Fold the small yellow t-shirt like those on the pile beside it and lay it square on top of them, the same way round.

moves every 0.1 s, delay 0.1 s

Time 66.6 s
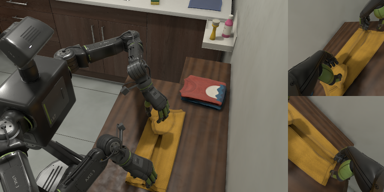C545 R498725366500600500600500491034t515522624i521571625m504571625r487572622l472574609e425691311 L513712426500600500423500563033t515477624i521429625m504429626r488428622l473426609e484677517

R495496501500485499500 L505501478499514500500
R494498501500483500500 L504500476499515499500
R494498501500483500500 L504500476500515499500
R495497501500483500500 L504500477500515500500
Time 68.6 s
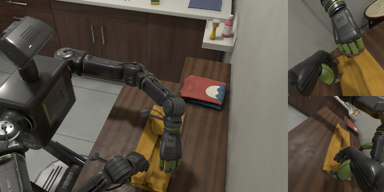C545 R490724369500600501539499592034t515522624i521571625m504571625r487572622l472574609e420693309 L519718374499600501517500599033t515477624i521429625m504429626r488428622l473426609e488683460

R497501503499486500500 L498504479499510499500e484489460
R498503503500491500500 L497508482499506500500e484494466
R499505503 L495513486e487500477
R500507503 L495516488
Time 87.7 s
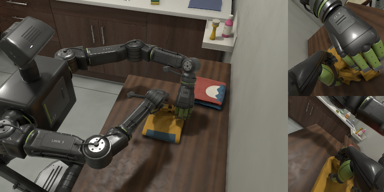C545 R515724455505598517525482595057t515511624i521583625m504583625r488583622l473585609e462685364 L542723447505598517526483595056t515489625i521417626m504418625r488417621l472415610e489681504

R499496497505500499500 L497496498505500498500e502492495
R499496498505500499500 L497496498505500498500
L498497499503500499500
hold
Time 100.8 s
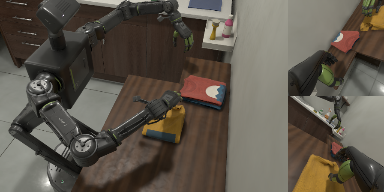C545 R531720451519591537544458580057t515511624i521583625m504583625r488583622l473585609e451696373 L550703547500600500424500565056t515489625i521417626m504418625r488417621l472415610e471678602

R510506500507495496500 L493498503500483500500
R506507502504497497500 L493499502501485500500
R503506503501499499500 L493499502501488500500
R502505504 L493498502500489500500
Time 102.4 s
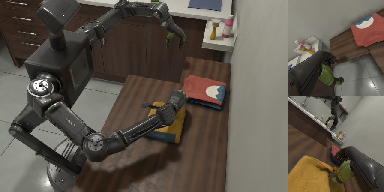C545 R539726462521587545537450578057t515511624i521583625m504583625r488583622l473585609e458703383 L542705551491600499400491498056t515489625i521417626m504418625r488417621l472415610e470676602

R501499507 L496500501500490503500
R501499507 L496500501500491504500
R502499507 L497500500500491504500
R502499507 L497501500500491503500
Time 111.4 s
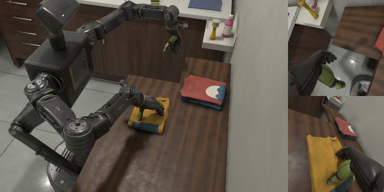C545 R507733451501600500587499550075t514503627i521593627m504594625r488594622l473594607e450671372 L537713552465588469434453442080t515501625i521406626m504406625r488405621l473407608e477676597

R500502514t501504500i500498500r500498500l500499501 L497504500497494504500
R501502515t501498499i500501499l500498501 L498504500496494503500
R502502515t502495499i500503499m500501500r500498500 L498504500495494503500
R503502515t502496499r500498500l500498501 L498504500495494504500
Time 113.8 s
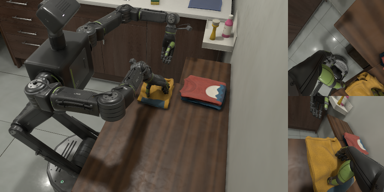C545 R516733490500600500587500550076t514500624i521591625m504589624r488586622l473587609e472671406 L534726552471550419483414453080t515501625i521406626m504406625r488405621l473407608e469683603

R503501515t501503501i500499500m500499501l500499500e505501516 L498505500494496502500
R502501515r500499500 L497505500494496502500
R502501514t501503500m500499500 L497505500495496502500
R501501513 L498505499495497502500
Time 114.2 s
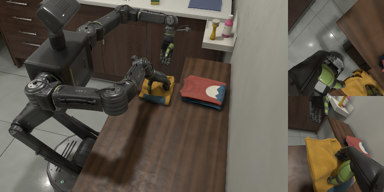C545 R518733496500600500587500550073t514501624i521590625m504588625r488584622l473586609e474671412 L533729552475542413488409460080t515501625i521406626m504406625r488405621l473407608e467684604

R501501510 L499505499495499501500
R501501509 L499505499496500501500
R500501508t501503500i500499500r500499500l500499500 L499505499497500501500
R499501505 L499502499498500500500
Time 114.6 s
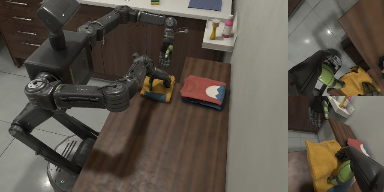C545 R519733501500600500587500550072t514501624i521589625m504587625r488584622l473586609e475672416 L533732551476535410491406466080t515501625i521406626m504406625r488405621l473407608e467685604

R499500502
Rt501503500m500499500r499498500l500499500
Ri500499500 L499499499
hold
Rt500503500r500499500l500499500
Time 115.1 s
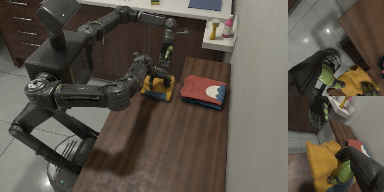C545 R520733502500600500587500550068t515504624i521588625m504586625r487582622l473583609e475672416 L533732551476534409491406467080t515501625i521406626m504406625r488405621l473407608e467686604

Ri500499500m501499500
Rr500499500
Rt500503501
Ri500498501m500499501r500499500l500499500
hold
Rr500499500
Rm500499500
Ri501500500l500501500
Rt500497500i500505500m500505500r500507501l499507499
R499501500t500490500i500510500m500514500r500515500l500513497e501507501
Rt501486499i500515499m500518500r500521500l499519494
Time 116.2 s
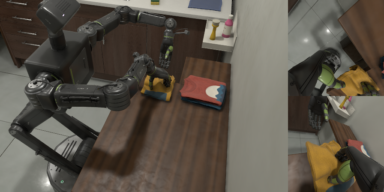C545 R520733502501600500587500550076t514500625i521592626m504591625r487588623l472589608e475673416 L533732551476534409491406467080t515501625i521406626m504406625r488405621l473407608e467686604

Rt501488498i500513498m500516499r500515499
Rt501491498i501510498m500511499r500510499
Ri501506498m500508499l500502499
Rt501496499
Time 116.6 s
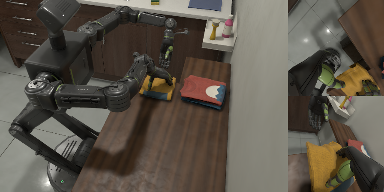C545 R520733502500600500587500550096t515488623i521606624m504607625r487604622l471603603e475673416 L533732551476534409491406467080t515501625i521406626m504406625r488405621l473407608e467686604

Rm501502500
Ri500499500
Rt500500499m501499501
Rt500501500i500497501m500498501e501505502
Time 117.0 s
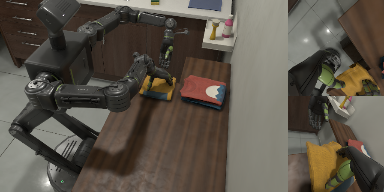C545 R520733502500600500587500550096t516487623i521607623m504608625r487605621l472603603e475673416 L533732551476534409491406467080t515501625i521406626m504406625r488405621l473407608e467686604

R499499500
Rt500502500i499497501m500497500
R500499500
Rt500503501i499497501m500497500
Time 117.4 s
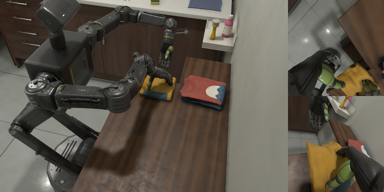C545 R520733502500600500587500550096t515488622i521604624m504606625r487605621l472603603e475674416 L533732551476534409491406467080t515501625i521406626m504406625r488405621l473407608e467686604

Rt500504501i500496501
R499498499t500505501i500495501
R500498499t501506501i500495501m500498500
R500498500i500495501
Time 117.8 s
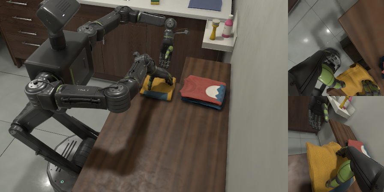C545 R520733502500600500587500550095t515492623i521600625m504605625r487605621l472603603e475674416 L533732551476534409491406467080t515501625i521406626m504406625r488405621l473407608e467686604

Rt500502501i500495502m500498501
R499498500i500495502m500499501e501506502
R499497499i500495501m500500501e501510500
R499496499t500501500m500501500e501509501
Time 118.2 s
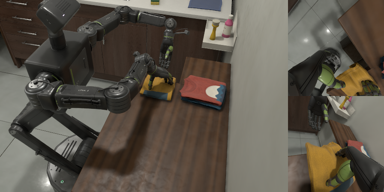C545 R520732502500600500587500550091t515493624i521595627m504603626r487605621l472603603e476676416 L533732551476534409491406467080t515501625i521406626m504406625r488405621l473407608e467685604

R499495499i500499500e501507502
R499495499t500497500e500503500
R499495499t500496500i500507499
R499494499i500509498
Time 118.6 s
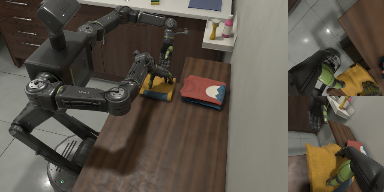C545 R520730502500600500587500550094t515491624i521596627m504604626r487605621l472603603e476677416 L533732551476534409491406467080t515501625i521406626m504406625r488405621l473407608e467686604

R498492498i500508498
R495490495
R492487491
R491485490
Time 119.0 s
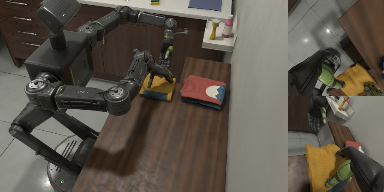C545 R519727500500600500587500550096t515490624i521603625m504604626r487605621l472603603e475675413 L533732551476534409491406467080t515501625i521406626m504406625r488405621l473407608e467686604

R492485490
R492486490
R492488491
R495493495
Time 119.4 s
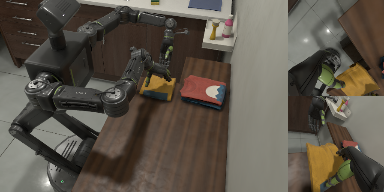C545 R516721496500600500587500550096t515490624i521603625m504604626r487605621l472603603e474672409 L533732551476534409491406467080t515501625i521406626m504406625r488405621l473407608e467686604

R498497498
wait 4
R499499499
hold
hold
R497497492500499500500 L498502497498500501500t500502500i500497500m500497500r500497500l499495498
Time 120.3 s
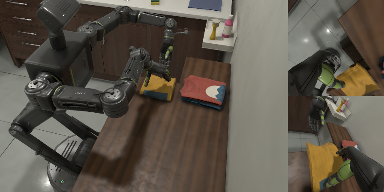C545 R516720496500600500587500550096t515490624i521603625m504604626r487605621l472603603e473672409 L533732551476534409491406467080t515501625i521406626m504406625r488405621l473407608e467686604

R495495485 L498505495495500501500t500511498i500489498m500488500r500491500l500493497
R493495483500498500500 L498506495494500501500m500488500r500492500l500492496
R493495483e494496485 L498506495495500501500t500508499i500493499r500493500l500493496
R494495483500498500500e494496486 L497506495495500501500r500496500l499495497
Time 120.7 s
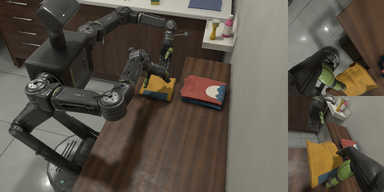C545 R514719490500600500586500552096t515490624i521603625m504604626r487605621l472603603e471671402 L533735550475527407493404473096t515511623i521396624m504395625r488397621l473400605e468687604

R494494483e493497484 L498506495494500502500r500497500
R493494484500498500500e493498485 L498506495494500502500
R493495484500498500500 L498506494495500501500
R494495482500498500500 L497504493496500501500
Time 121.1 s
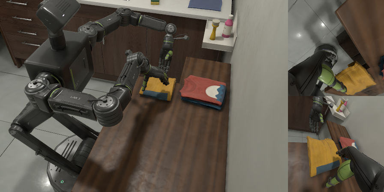C545 R512717483500600500584500554096t515490624i521603625m504604626r487605621l472603603e468670395 L533737547474519405495402482096t515512623i521394624m504394625r487393621l473399604e469689603

R494496481500498500500 L496501491497500501500
R493496481500498500500 L496501491498500500500
R493496480500498500500 L497501491498500500500
R493496480500497500500 L497501491497500501500e501497499
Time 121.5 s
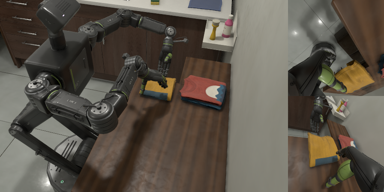C545 R509716475501600500583500556096t515490624i521603625m504604626r487605621l472603603e463671387 L531739544474514404496401486096t515512623i521394624m504394625r487393621l473399604e469690603

R493497481 L496500490497500501500e501499499
R493496481500498501500 L497500491497500500500e502500499
R493496480500498501500 L497501491498500501500e500502499
R494497481500498500500 L496499489e501503499
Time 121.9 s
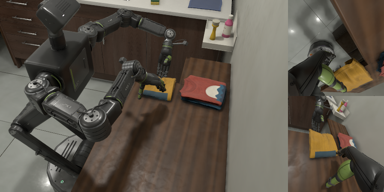C545 R507714467500600500581500559096t515490624i521603625m504604626r487605621l472603603e458672379 L531739540474509404498400491096t515512623i521394624m504394625r487393621l473399604e470690602

R494497483500498500500 L495500488500500500500e500500500
R494498483500498500500 L496499488
R495498483500498500500 L496498488
R495497483 L496498487
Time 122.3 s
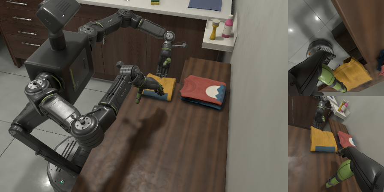C545 R504714459500600500579500562096t515490624i521603625m504604626r487605621l472603603e452673374 L529740535474509404498400491096t515512623i521394624m504394625r487393621l473399604e470690602

R494498483500498500500 L495499487
R494498483e488499490 L496499488
R495498485500498500500e488498490 L496499488
R497498490 L497499492
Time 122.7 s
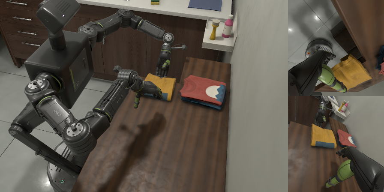C545 R503713452500600500577500564096t515490624i521603625m504604626r487605621l472603603e447673369 L528740530474509404498400491096t515512623i521394624m504394625r487393621l473399604e470690602

R498499496
hold
hold
hold
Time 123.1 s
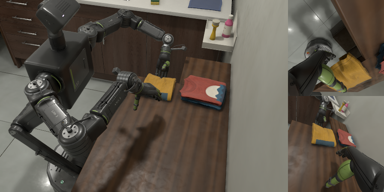C545 R502713450500600500577500564096t515490624i521603625m504604626r487605621l472603603e446673368 L527740528474509404498400491096t515512623i521394624m504394625r487393621l473399604e470690602

hold
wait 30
L497498495
L496498491
L496498489
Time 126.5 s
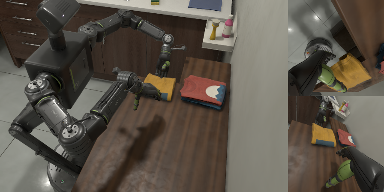C545 R502713450500600500577500564096t515490624i521603625m504604626r487605621l472603603e446673368 L527740527474509404498400491096t515512623i521394624m504394625r487393621l473399604e470690602

L495498488
L495499489
L496499490
L497498493
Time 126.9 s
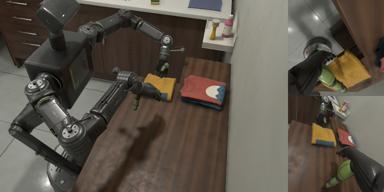C545 R502713450500600500577500564096t515490624i521603625m504604626r487605621l472603603e446673368 L525740523474509404498400491096t515512623i521394624m504394625r487393621l473399604e471690601

L498498497
hold
hold
hold
hold
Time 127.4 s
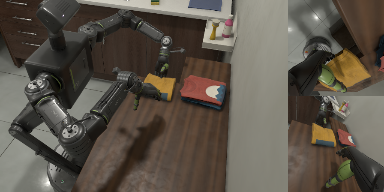C545 R502713450500600500577500564096t515490624i521603625m504604626r487605621l472603603e446673368 L525739521474509404498400491096t515512623i521394624m504394625r487393621l473399604e471690601

L499498500t500490501i500508501m500505500r500505500l500505503
hold
L499497500t500492501i500507501m500505500r500505500
L499497499t500494500i500505500m500505500r500505500l500503501
L499497499t500494500i500505500m500505500r500505500
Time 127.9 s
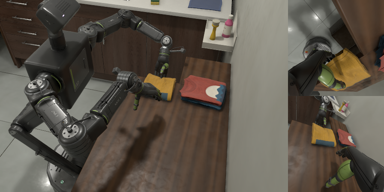C545 R502713450500600500577500564096t515490624i521603625m504604626r487605621l472603603e446673368 L525739522474509404498400491085t515502624i521404626m504400625r488400621l473405607e471690601

L499497500t500494500i500504500m500505500r500505500l500503501
L499497500t500494500i500505500m500505500r500505500l500511502
L499497500t500494500i500505500m500505500r500505500l500511502
L499497500t500494500m500505500r500505500l500509501
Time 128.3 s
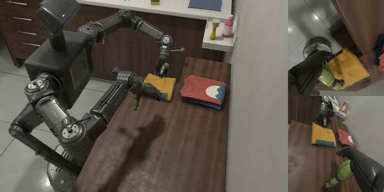C545 R502713450500600500577500564096t515490624i521603625m504604626r487605621l472603603e446673368 L525738522474509404498400491070t515494624i521411625m504406625r488406621l473415609e471690602

L499497500t500495500i500505500m500505500r500505500l500506500
L499497499t500495500i500505500m500505500r500505500l500505500
L499497499t500496500i500505500m500505500r500505500l500506500
L499497500t500496500i500505500m500505500r500505500l500506500
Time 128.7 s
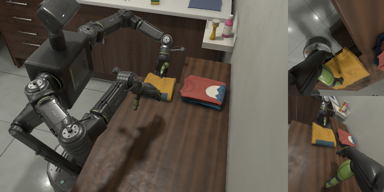C545 R502713450500600500577500564096t515490624i521603625m504604626r487605621l472603603e446673368 L525737522474509404498400491058t515488624i521416625m504413625r488413621l472422609e471690602

Lt500496500i500505500m500505500r500505500l500506500
L499498500i500505500m500505500r500505500l500506500
Lt500496500i500505500m500505500r500505500l500505500
L499497499i500505500m500505500r500505500l500505500
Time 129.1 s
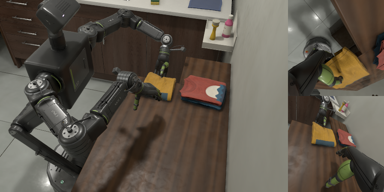C545 R502713450500600500577500564096t515490624i521603625m504604626r487605621l472603603e446673368 L525737522474509404498400491048t515484624i521422625m504419625r488419621l472429609e470689602

L499497499t500496500i500505500m500505500r500505500l500505500
L499497500t500496500i500505500m500505500r500505500l500505500
Lt500496500i500505500m500505500r500505500l500505500
L499498500t500496500i500505500m500505500r500505500l500505500
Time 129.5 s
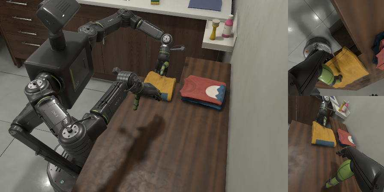C545 R502713450500600500577500564096t515490624i521603625m504604626r487605621l472603603e446673368 L525736522474509404498400491037t515479624i521429625m504425625r488425621l472436609e470689602

L499498500t500496500i500505500m500505500r500505500l500505500
L499497500t500496500i500505500m500505500r500505500l500505500
Lt500496500i500505500m500505500r500505500l500505500
L499498499t500496500i500506500m500505500r500505500l501505500
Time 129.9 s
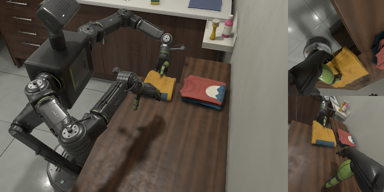C545 R502713450500600500577500564096t515490624i521603625m504604626r487605621l472603603e446673368 L525736522474509404498400491027t515475624i521435626m504431625r488431621l472442609e470689602

Lt500496500i500506500m500505500r500505500l501505500
Lt500496500i500506500m500505500r500505500l500505500
Lt500495500i500506500m500505500r500505500l500505500
Lt499495500i500506500m500505500r500505500l500505500
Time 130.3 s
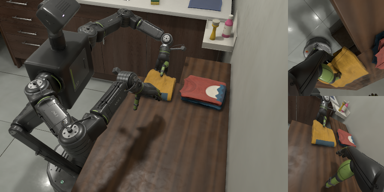C545 R502713450500600500577500564096t515490624i521603625m504604626r487605621l472603603e446673368 L525736522474509404498400491015t516470624i521442626m504438625r488438621l472448609e470689602

Lt499495500i500506500m500505500r500505500
Lt500495500i500506499m500505500r500505500
Lt500495500i500507499m500505500r500505500
Lt500495500i500506499m500505500r500505500
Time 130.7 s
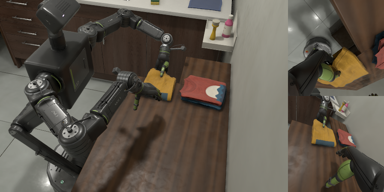C545 R502713450500600500577500564096t515490624i521603625m504604626r487605621l472603603e446673368 L525736522474509404498400491003t515465625i521449626m504444625r488444622l472451609e470689602

Lt500494500m500505500r500505500
Lt500492500m500505500r500505500
Lt500497499m500506500r500505500
Li499502499m500507499r500505500
